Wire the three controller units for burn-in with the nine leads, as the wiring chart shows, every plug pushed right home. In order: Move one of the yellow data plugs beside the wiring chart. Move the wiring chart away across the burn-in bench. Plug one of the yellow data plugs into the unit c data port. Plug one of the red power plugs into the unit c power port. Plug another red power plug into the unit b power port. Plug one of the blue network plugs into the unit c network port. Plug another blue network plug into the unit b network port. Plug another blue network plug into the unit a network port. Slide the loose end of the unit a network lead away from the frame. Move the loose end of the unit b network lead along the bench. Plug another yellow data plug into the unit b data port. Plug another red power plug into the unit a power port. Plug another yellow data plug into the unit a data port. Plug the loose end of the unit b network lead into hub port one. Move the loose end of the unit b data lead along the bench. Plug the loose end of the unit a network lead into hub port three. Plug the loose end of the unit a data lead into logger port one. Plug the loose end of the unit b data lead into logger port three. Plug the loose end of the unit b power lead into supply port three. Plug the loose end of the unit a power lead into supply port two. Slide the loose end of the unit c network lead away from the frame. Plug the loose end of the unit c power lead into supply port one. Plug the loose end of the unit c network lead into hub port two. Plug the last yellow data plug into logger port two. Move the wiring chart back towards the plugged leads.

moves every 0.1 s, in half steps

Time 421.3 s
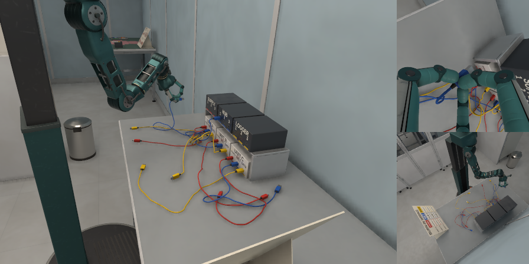C525 R478613588557580519566469431007t500484637i502501632m485509637e422594518

R500460500i500501502m511491490e500458500
R500460500i500501502m511491490e500458500
R500460500i500501502m511491490e500458500
R500462500i500501502m511491490e498458499
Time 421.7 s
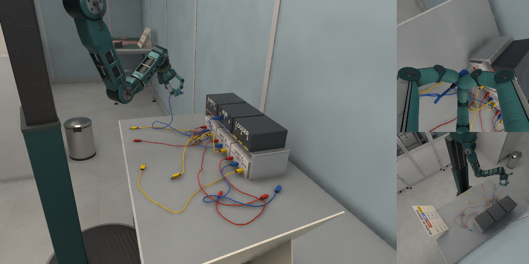C525 R478605588557580519566469431007t500484637i502501632m485509637e422585518

R500472500i500501502m511491490e496460495
R500484500i500501502m511491490e497476496
Ri500501502m511491490
Ri500501502m511491490
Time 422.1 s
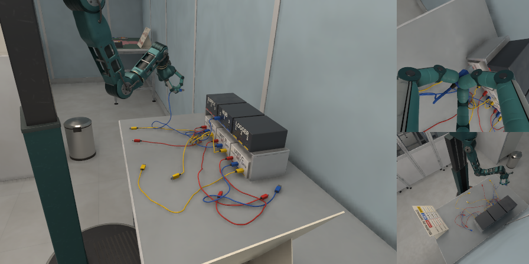C525 R478602588557580519566469431007t500484637i502501632m485509637e422580517

Ri501502502m511491490
Ri501502502m511491490
Ri501502502m511491490
R505504464502500496500i500502502m511491490
R515512413502500492500i500501502m511491490
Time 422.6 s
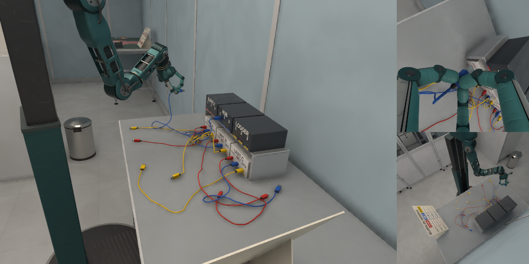C525 R479603584558579520565469431007t500484637i502501632m485509637e421581515

R522518374504502488500i499501501m512491489
R524518362505502487500i500501502m511491490
R526516363504500488500t500510492i498500500m513490489
R530514367501500489500t500511491i497500499m514489487
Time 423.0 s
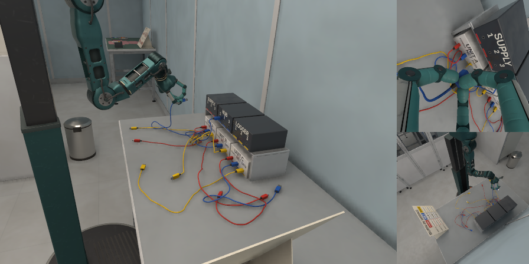C525 R484606556565573523563466430007t500484637i502501632m485509637e410585498

R536512370t500512490i495499498m515489486
R538512369500502496500i496499498m515489486
R546510371i496499498m515489486
R554514373497502501500i497500499m515489486
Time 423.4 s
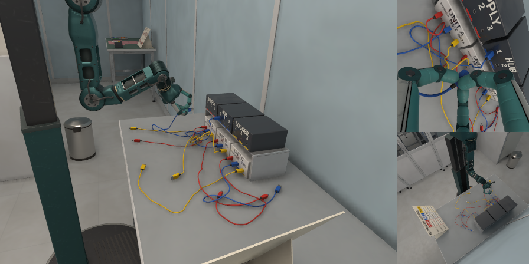C525 R493608529567571523562465429006t500484636i501500631m485509637e403585494

R565518378495500504500i498500500m515489486
R575524386495500509500i498501501m515489487
R596528410494502512500i498501501m515489486
R617530443493502519500i498501501m515488486
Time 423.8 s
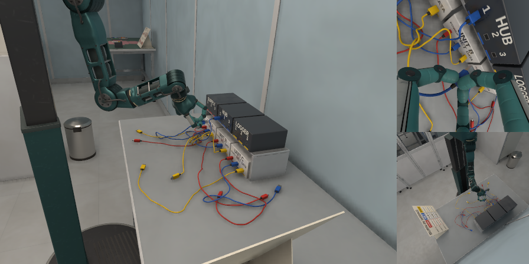C525 R510614508562576521564467430006t500484637i501500631m485509637e419584493

R611524476494502517500i499501502m515488486
R587512498i499501502m515488486
R550504508496500503500i499501502m515488486
Ri499501502m515488486
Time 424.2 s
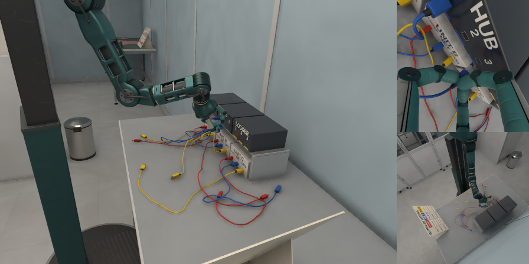C525 R525617507557580519566470431006t500484637i501500631m485509637e439578491

R501498503t500510492i501503504m513489488
Rt500509493i504504505m512490489
Ri504504505m512490489
Ri503504505m512490489
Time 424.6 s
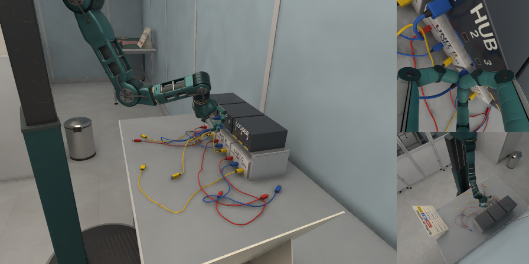C525 R525617507557580519566469431008t500484637i503502633m485509637e439578491

Ri501503503m512490489
Ri499502501m512490489
Ri499501501m512490489
Ri499501500m512490489
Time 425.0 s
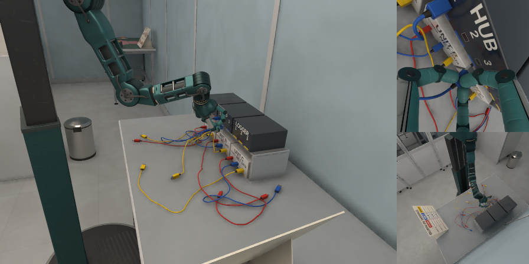C525 R525617507557580519566469431008t500484637i504502634m485509637e439578491

Ri498501500m512490489
Ri498501500m512491489
Ri498501500m512491489
Ri498501500m512491489
Ri498501500m512491489
Ri498501500m512491490
Ri498501500m512491490
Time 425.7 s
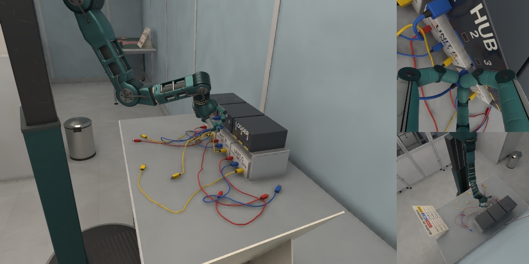C525 R525617507557580519566469431008t500484637i504502634m485509637e439578491

Ri498501500m512491490
Ri497501499m512491489
Rt500508494i497501499m512491490
Ri497501499m512491490
Ri497501499m512491490
Ri497501499m512491490
Ri497501499m512491490
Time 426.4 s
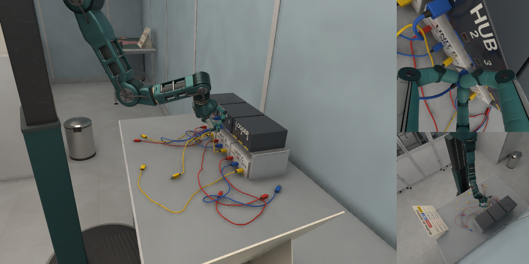C525 R525617507557580519566469431008t500484637i503502633m485509637e439578491

Ri497501500m512491490
R506500501504498497500i498501500m512491490
R514498503505498496500i498501500m512491490
R516498504505496496500i498501499m512491490
R515500506505496496500i498501499m512491490
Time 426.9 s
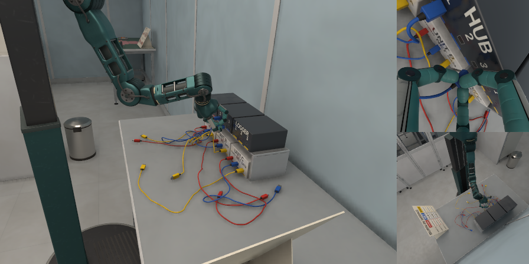C525 R527616508559578522566469432008t500484637i503502633m485509637e441577491

R512502504i498501499m512491490
R510500503i498501500m512491490
R507498504i498501500m512491490
R505498503i498502500m512491490
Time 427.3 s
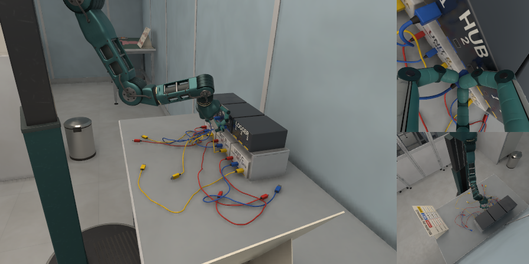C525 R529617508559577523566470432007t500484637i502501632m485509637e442576491

R505498503i498502500m512491490
Rt500509493i496501499m513491489
Rt500510493i495500498m514490488
Rt500511491i494499496m516489486
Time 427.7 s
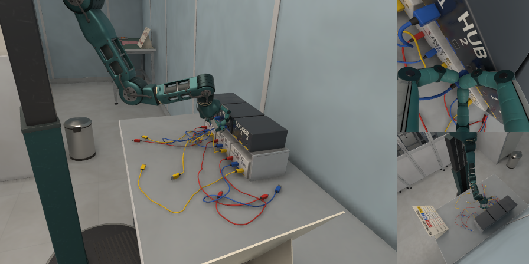C525 R530616509559577523566470432007t500484637i502501632m485509637e443576491

Ri494499497m516489487
Ri495500498m516489487
Ri498502500m515489487
Ri498502500m515489486
Ri498502501m516489486
Ri499502501m515489486
Ri499502501m515489487
R506500501t499517486i492498495m522485478
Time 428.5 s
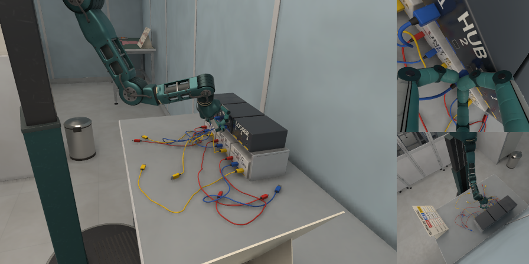C525 R530616509559577523566470432006t500484636i500500630m485509637e443576491

R510500503501500498500t499523479i485494486m529482466
R513498505i484493486m529481465
R518496505502500496500t499524479i488493485m529482467
R520496506501500494500i495497496m529482467
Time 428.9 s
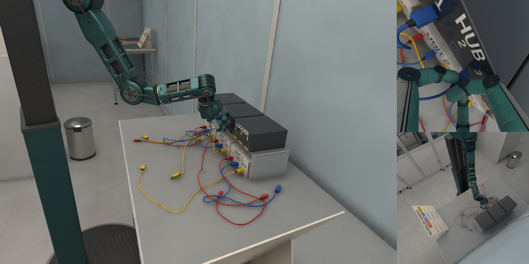C525 R531617509559577524566470432017t500485636i485491615m485509636e444576491

R524496506502500492500t499523479i500500502m529482468
R528496508502500492500i502501507m529482467
R532494508i502501504m529482468
R526496507501500494500i501500500m530482466
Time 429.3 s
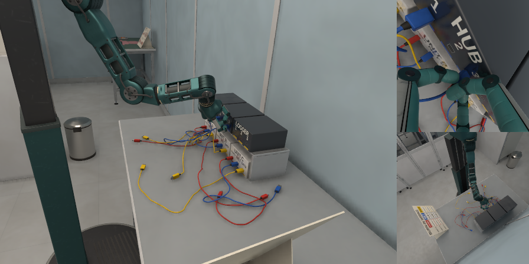C525 R532616509561575525566469431016t500485636i486492620m484509636e444576491

R526494507501500494500t500522480i499499497m529483470
hold
hold
R522496505t500520483i503502504m527485474
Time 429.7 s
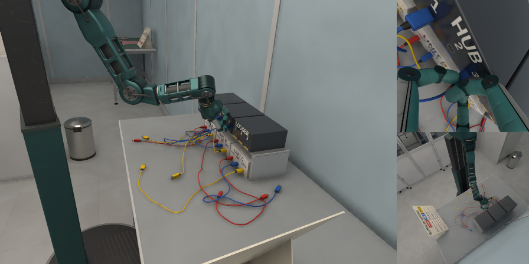C525 R532616509562575525566469431017t500485636i485491617m484509636e444576491

R519498503t500517486i507504507m523487479
R516498504t500513490i510506510m519489485
R512498502t500510492i510506509m515491489
R509500500t500506496i511506509m510494494
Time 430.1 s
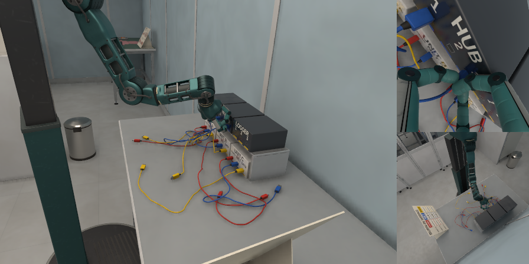C525 R532616509563574525565468431010t500484636i494496626m485509636e443576491

R504500500t500504497i510506507m507496496
R498500499t500503498i510506507m505497497
R493500496t500502498i507504504m503498498
R487500495t500501499i500500501m501499499
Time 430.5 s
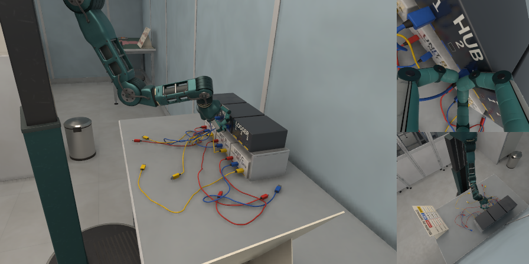C525 R531616509564573525565467431006t500484637i500500630m485509637e441577491

R483500494t500499500i496498498m499500500
R479498493i496498497m499501500
R480494494t500497500i502501499m497502500
R480490494t500493500i516509505m493504500
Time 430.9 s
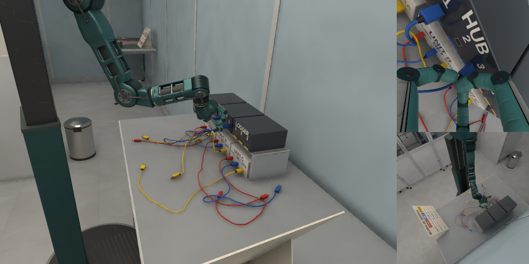C525 R527615508563573525565467431010t500482637i498499628m483510637e438578490

R483488494t500495500i519511507m495503500
Rt500498500i517510507m498501500
Ri510506504m501499500
Ri505503502m502499500
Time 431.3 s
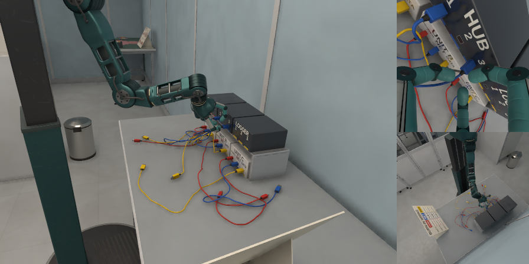C525 R525614507563574525565468431025t500478637i516509636m480511637e436579490

hold
R490498502t500499500i502501501
R447492502499504502500
R400486507497510505500m499500500
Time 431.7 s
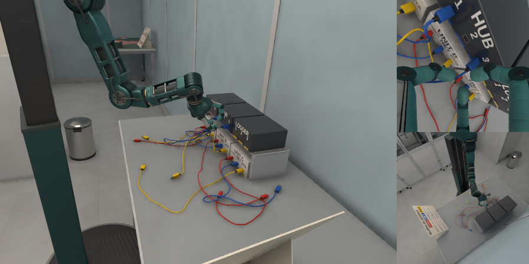C525 R519613507563574523564468430027t500478637i518511636m481511637e433580491

R373488520495514509500i501501500
R368496538494516512500
R373504549494516517500
R379508557494514520500
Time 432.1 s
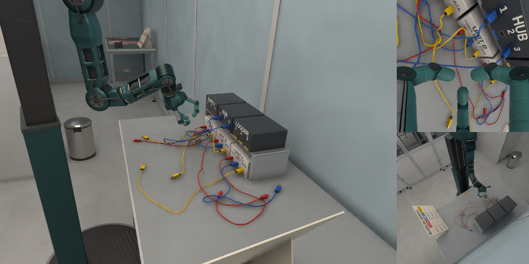C525 R492613515557581513559470425028t500478637i519511636m481511637e410585495

R385510562497510523500
R388512568498508526500
R390514574499504529500
R392516579500498531500
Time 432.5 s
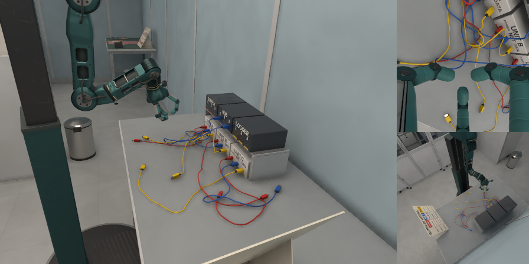C525 R468615529542590508559479422028t500478637i519511636m481511637e396584492

R397518582501492537500
R400520581502488539500
R398520580501482541500
R393518576503476542500
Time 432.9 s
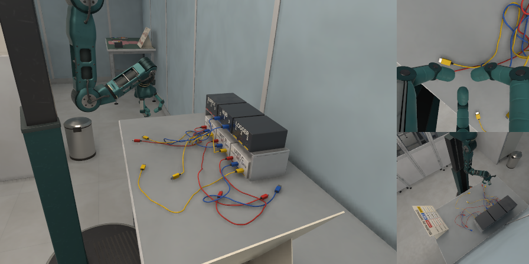C525 R445620545516598510570496428028t500478637i519511636m481511637e398584489

R388516568504470540500
R385514562504466540500
R381512556502462539500
R378510549503460538500
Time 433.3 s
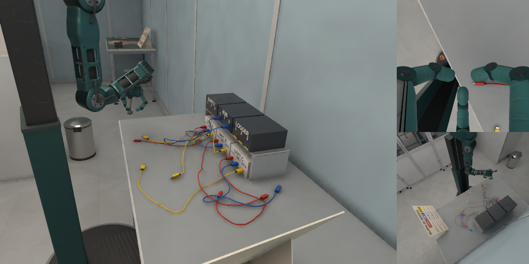C525 R420622557486598511583517447028t500478637i519511636m481511637e402585491

R375508541505458534500
R373506533505458534500
R371502528504458531500
R369500522505458530500
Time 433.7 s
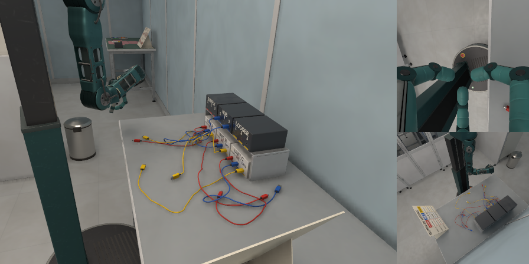C525 R392623563463593505589537474028t500478637i519511636m481511637e405585494

R369500518506458528500
R368498515505458525500
R366496512506458523500
R366494507506460523500
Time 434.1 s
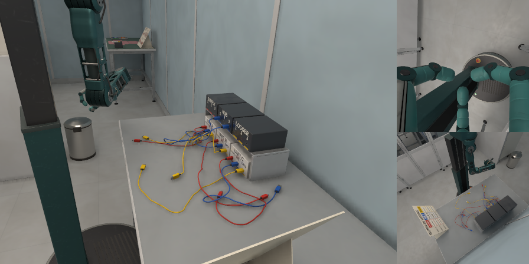C525 R364623565449586494586551502028t500478637i519511636m481511637e406584501

R365494505506460523500
R375494503507464522500
R418494503504478513500
R467496503503492508500
